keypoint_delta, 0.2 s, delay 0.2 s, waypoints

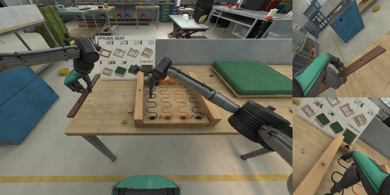R 25 391 428, -11 99 -6, 0 6 100, 96, tips 15 -9 124, 24 103 125, 6 103 126, -10 40 65, -21 39 59. L -296 325 352, 0 100 -1, 100 0 -4, 19, tips 15 -28 124, 24 -62 125, 6 -62 125, -10 -43 56, -22 -42 51. Base. Head 0 38. Camera 466, 0 73 68, 100 0 0

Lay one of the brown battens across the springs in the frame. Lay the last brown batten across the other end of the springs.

R506474502497499498497500498t501500499i500500500m500500500r500500501l500500500 L552502489484500498514500503t502480494i498510497m500510496r500500500l500500500 B500500500
